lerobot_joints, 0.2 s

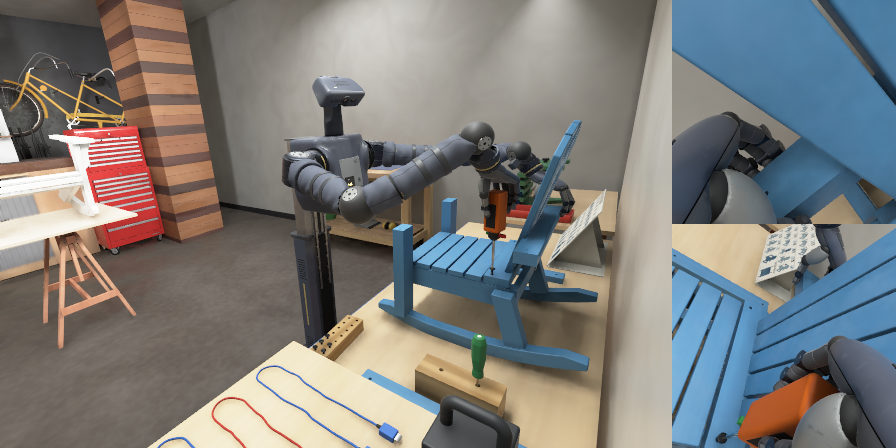R joints 76 23 -47 71 83 -87 -33, 629 -87 409, 2 0 -100, 29 96 1, 36, tips 14 21 124, 21 71 125, 4 72 125, -12 72 121, -27 68 109. L joints 81 37 -75 69 63 -59 26, 734 237 330, 7 -1 -100, -99 14 -7, 44, tips 15 -18 124, 20 -77 125, 4 -76 125, -13 -74 122, -28 -86 110. Torso joints 720. Base. Camera 825 -990 664, -60 74 -30, 79 61 -7
{"right_j1.pos": 76.2, "right_j2.pos": 22.9, "right_j3.pos": -47.1, "right_j4.pos": 70.9, "right_j5.pos": 83.3, "right_j6.pos": -87.4, "right_j7.pos": -32.6, "right_grip.pos": 38, "right_thumb_x.pos": 13.9, "right_thumb_y.pos": 20.6, "right_thumb_z.pos": 124.3, "right_index_x.pos": 21.1, "right_index_y.pos": 71.5, "right_index_z.pos": 125.3, "right_middle_x.pos": 4.1, "right_middle_y.pos": 71.9, "right_middle_z.pos": 124.9, "right_ring_x.pos": -12.4, "right_ring_y.pos": 72.1, "right_ring_z.pos": 121.3, "right_little_x.pos": -27.5, "right_little_y.pos": 68.0, "right_little_z.pos": 109.3, "left_j1.pos": 81.4, "left_j2.pos": 36.5, "left_j3.pos": -74.5, "left_j4.pos": 68.6, "left_j5.pos": 62.7, "left_j6.pos": -59.5, "left_j7.pos": 25.9, "left_grip.pos": 45, "left_thumb_x.pos": 15.2, "left_thumb_y.pos": -17.5, "left_thumb_z.pos": 124.4, "left_index_x.pos": 19.9, "left_index_y.pos": -76.7, "left_index_z.pos": 125.5, "left_middle_x.pos": 4.3, "left_middle_y.pos": -75.6, "left_middle_z.pos": 125.3, "left_ring_x.pos": -12.5, "left_ring_y.pos": -73.8, "left_ring_z.pos": 121.9, "left_little_x.pos": -27.6, "left_little_y.pos": -86.5, "left_little_z.pos": 110.1, "t1.pos": 720.1, "forward.pos": 0.0, "left.pos": 0.0, "turn_left.pos": 0.0}

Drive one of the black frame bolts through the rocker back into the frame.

{"right_j1.pos": 76.3, "right_j2.pos": 23.0, "right_j3.pos": -47.1, "right_j4.pos": 71.1, "right_j5.pos": 83.4, "right_j6.pos": -87.9, "right_j7.pos": -32.2, "right_grip.pos": 22, "right_thumb_x.pos": 16.8, "right_thumb_y.pos": 52.5, "right_thumb_z.pos": 114.3, "right_index_x.pos": 20.7, "right_index_y.pos": 55.3, "right_index_z.pos": 121.2, "right_middle_x.pos": 4.3, "right_middle_y.pos": 62.5, "right_middle_z.pos": 122.4, "right_ring_x.pos": -11.5, "right_ring_y.pos": 67.6, "right_ring_z.pos": 120.5, "right_little_x.pos": -27.4, "right_little_y.pos": 67.9, "right_little_z.pos": 109.2, "left_j1.pos": 81.4, "left_j2.pos": 36.9, "left_j3.pos": -74.4, "left_j4.pos": 69.6, "left_j5.pos": 62.7, "left_j6.pos": -59.2, "left_j7.pos": 25.8, "left_grip.pos": 30, "left_thumb_x.pos": 13.0, "left_thumb_y.pos": -60.4, "left_thumb_z.pos": 108.4, "left_index_x.pos": 20.5, "left_index_y.pos": -46.2, "left_index_z.pos": 115.6, "left_middle_x.pos": 4.9, "left_middle_y.pos": -63.6, "left_middle_z.pos": 121.4, "left_ring_x.pos": -12.1, "left_ring_y.pos": -65.3, "left_ring_z.pos": 120.4, "left_little_x.pos": -27.9, "left_little_y.pos": -87.8, "left_little_z.pos": 109.4, "t1.pos": 720.1, "forward.pos": 0.0, "left.pos": 0.0, "turn_left.pos": 0.0}
